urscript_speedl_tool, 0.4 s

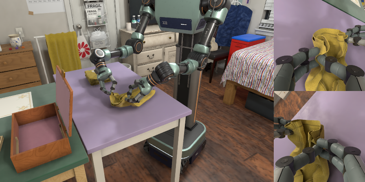R -154 486 930, 36 66 -66, -87 49 1, 0, tips 0 -4 141, 12 4 144, -12 7 145. L -58 486 864, -75 65 13, -29 -50 81, 0, tips 0 5 141, 12 -7 145, -12 -6 144. Base. Camera 563, -1 46 89, 100 3 0

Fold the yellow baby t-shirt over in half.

speedl(in_tool([-0.013, -0.029, -0.027, 0.19, 0.19, -0.42]), a=5) # right
rq_move(255) # right
set_thumb([0.000, 0.000, 0.000]) # right
set_index([0.000, 0.000, 0.000]) # right
set_middle([0.000, 0.000, 0.000]) # right
speedl(in_tool([-0.014, 0.028, -0.029, -0.18, 0.20, 0.41]), a=5) # left
rq_move(255) # left
set_thumb([0.000, 0.000, 0.000]) # left
set_index([0.000, 0.000, 0.000]) # left
set_middle([0.000, 0.000, 0.000]) # left
set_base([0.000, 0.000, 0.000])
